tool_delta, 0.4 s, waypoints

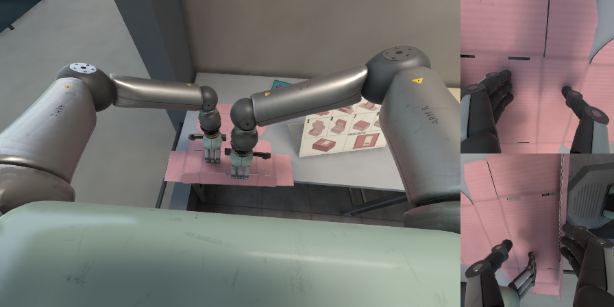R 39 635 294, 0 99 12, -6 12 -99, 83, tips 0 -52 145, 23 49 147, 0 48 147, -23 48 147. L -69 705 389, 0 100 2, 7 -2 100, 84, tips 0 52 145, 23 -51 147, 0 -50 147, -23 -49 147. Base. Head 4 62. Camera 726, 0 88 47, 100 0 0

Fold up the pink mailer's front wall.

R501479491494500501502t500500500i500501500m500502500r500501500 L500500498494501499499t500500500i500503501m500500501r500493500 B500499500 E500500
